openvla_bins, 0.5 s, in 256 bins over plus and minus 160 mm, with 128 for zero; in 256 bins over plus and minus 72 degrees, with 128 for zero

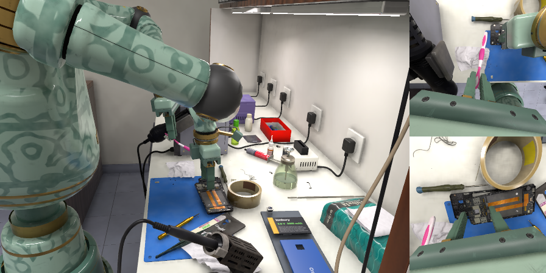R 8 123 895, 3 93 38, 25 36 -90, 51. L -97 -8 947, 11 93 35, -12 37 -92, 10. Base. Camera 1234, 2 -93 -37

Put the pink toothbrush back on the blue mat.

154 106 90 127 92 115 117 128 128 128 128 128 128 0 128 128 128
